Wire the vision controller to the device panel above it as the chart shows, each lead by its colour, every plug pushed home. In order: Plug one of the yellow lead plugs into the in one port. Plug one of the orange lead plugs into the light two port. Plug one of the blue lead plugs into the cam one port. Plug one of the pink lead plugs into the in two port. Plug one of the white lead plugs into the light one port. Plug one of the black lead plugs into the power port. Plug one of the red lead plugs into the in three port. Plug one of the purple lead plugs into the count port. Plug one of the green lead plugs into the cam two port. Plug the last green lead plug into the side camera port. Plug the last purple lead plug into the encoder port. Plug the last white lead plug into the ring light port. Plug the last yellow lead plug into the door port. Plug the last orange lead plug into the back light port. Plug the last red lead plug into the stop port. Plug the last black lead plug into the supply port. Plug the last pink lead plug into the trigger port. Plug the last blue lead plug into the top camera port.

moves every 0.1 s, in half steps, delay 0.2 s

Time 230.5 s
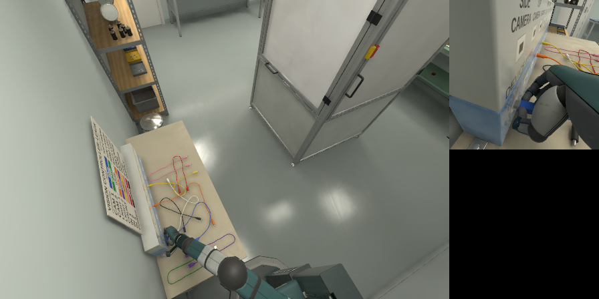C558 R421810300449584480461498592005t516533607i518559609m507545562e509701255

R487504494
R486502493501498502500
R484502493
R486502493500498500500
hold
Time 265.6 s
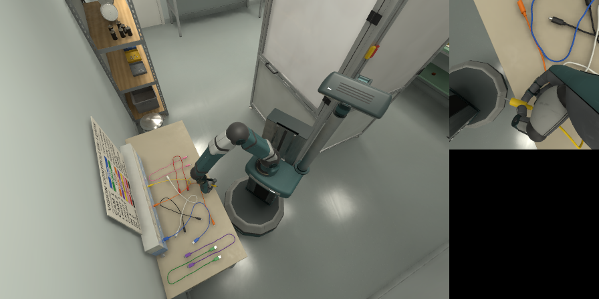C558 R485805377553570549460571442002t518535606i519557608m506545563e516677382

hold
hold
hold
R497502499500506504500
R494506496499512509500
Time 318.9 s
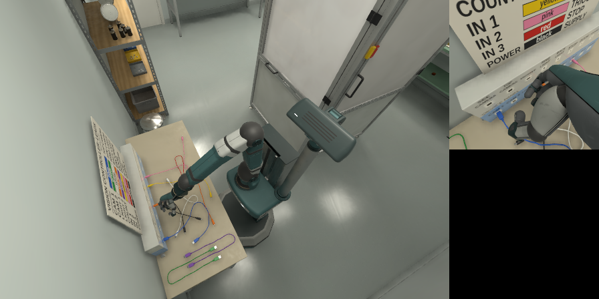C558 R432758321494577436419534548017t517525606i517570607m507544574e528661370

B494500478
B493500472
R498500501 B491500467
B489500461
B488500456
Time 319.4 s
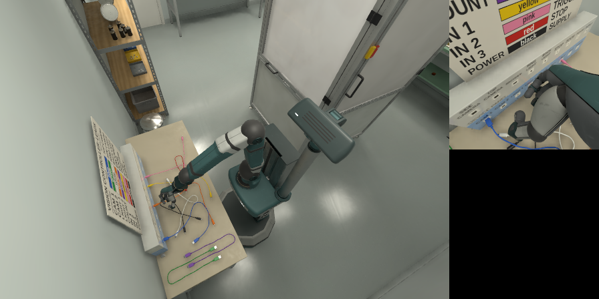C558 R430759333488577437424534555017t517525606i517570607m507544574e530661374

R501500502 B487501451
B486501447
B484501442
B483501438
B482501434
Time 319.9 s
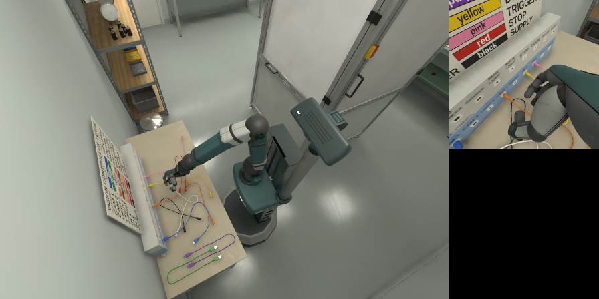C558 R430759360476577440436534569017t517525606i517570607m507544574e536661380

B482501430
R501500502 B481501427
B480502424
B479502422
B478502420
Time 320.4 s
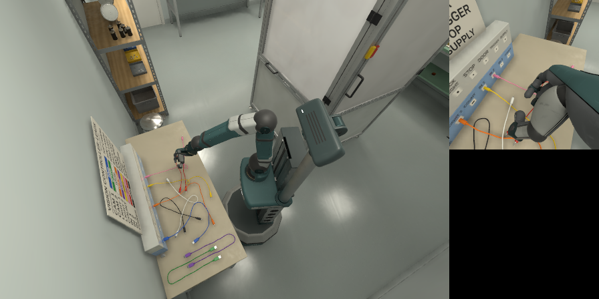C558 R438759396461577449456534583017t517525606i517570607m507544574e546661388

B478502419
B478502416
B478502415
B477502414
R501498502 B477502414
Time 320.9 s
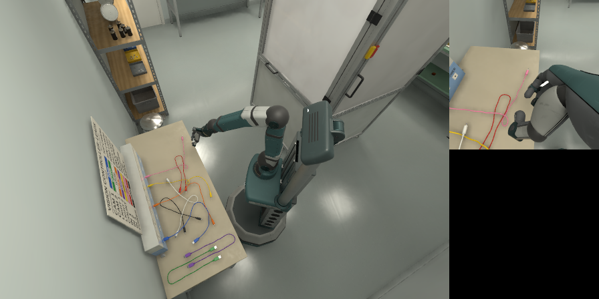C558 R459759434447577463484534593017t517525606i517570607m507544574e559661393

B477502415
B477502415
B477502415
B478502416
B479502418
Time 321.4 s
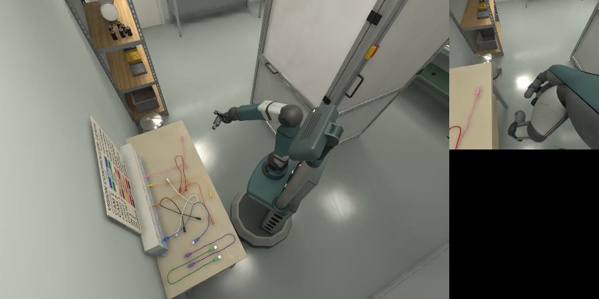C558 R492758464438577482515533593017t517525606i517570607m507544574e574661393

B479502420
B479502423
R502500499 B480502426
B481502429
B482502433
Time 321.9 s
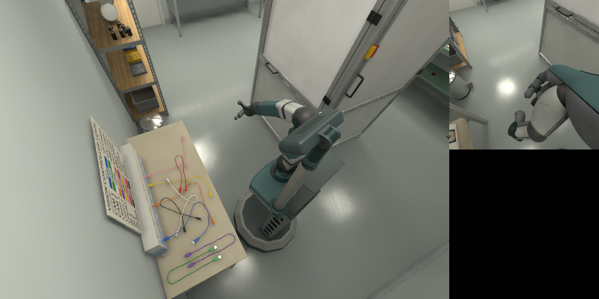C558 R530758481436577501541533585017t517525606i517570607m507544574e587661389

R500500500 B483502436
B484502440
B486502445
B487502449
B488502454
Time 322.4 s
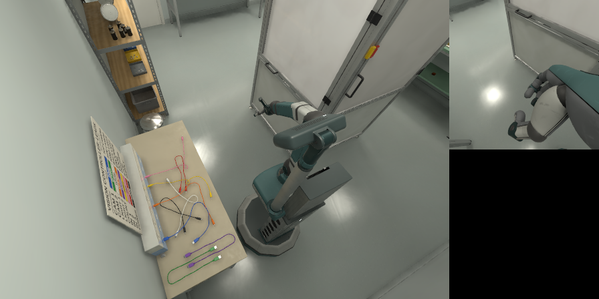C558 R562758486438577516560534573017t517525606i517570607m507544574e596661384

R500500500 B489502459
B491502464
B492502469
B494501474
R500500500 B495501481
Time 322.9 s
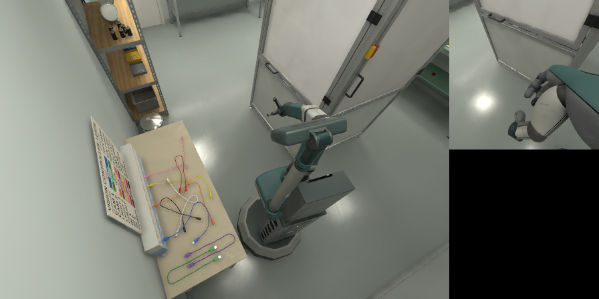C558 R582758486441577525570534563017t517525606i517570607m507544574e601661379

B497501485
R498500501 B498501491
B500501497
B500501506
B500501518
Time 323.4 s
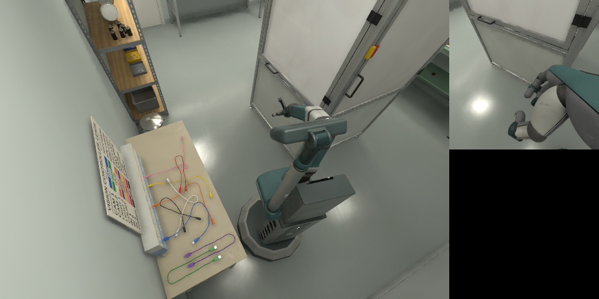C558 R588758485442577527573534560017t517525606i517570607m507544574e602661378

B500501532
B500501544
R498500501 B500501553
B500501562
R499500498 B500501569
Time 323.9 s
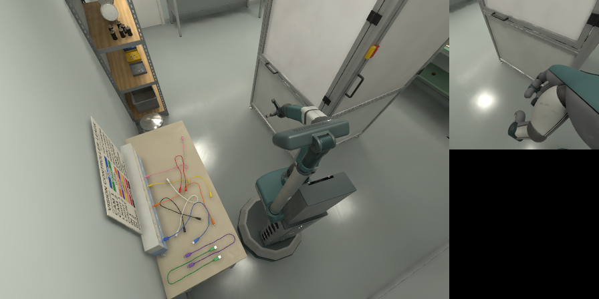C558 R571758482439577520564534569017t517525606i517570607m507544574e599661377

B500501574
B499501577
B499501579
B499502578
B499502576
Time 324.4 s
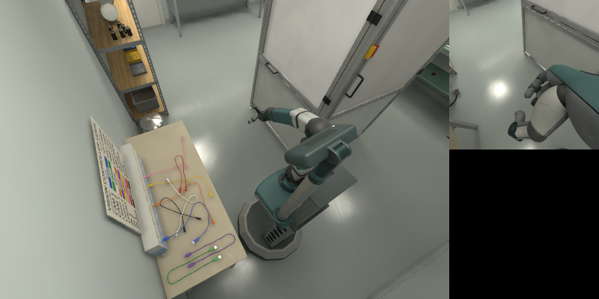C558 R538759468436577502543534584017t517525606i517570607m507544574e594661375

B499502571
B499502565
B499502556
B499502547
B499502537
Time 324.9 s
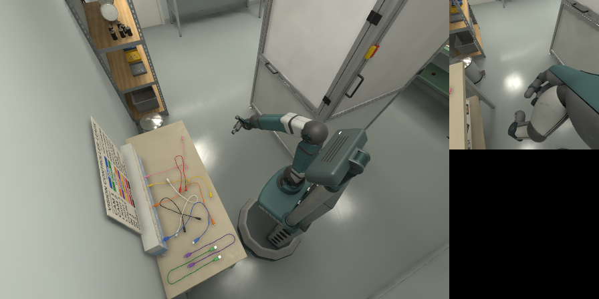C558 R512759447437577486520534592017t517525606i517570607m507544574e590661371

B499502525
R501500502 B500502513
hold
hold
hold
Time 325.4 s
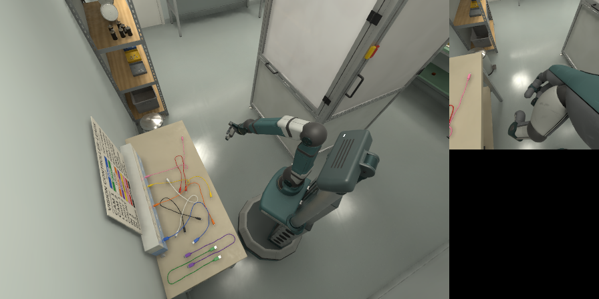C558 R505759439439577481513534593017t517525606i517570607m507544574e588661370

hold
hold
R497500499502498499500 B500500500
R480506493506486498500
R457512483510472494500
